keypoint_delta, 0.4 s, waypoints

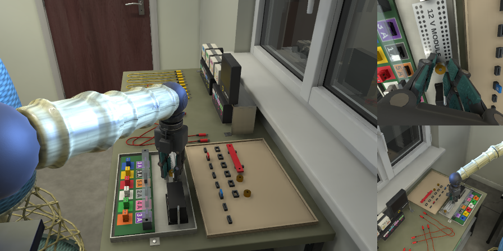R -47 569 696, -1 100 0, 95 1 -32, 25. Base. Camera 620, 0 51 86, 100 0 0

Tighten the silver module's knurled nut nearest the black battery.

R500500499524501491477500510 B500500500
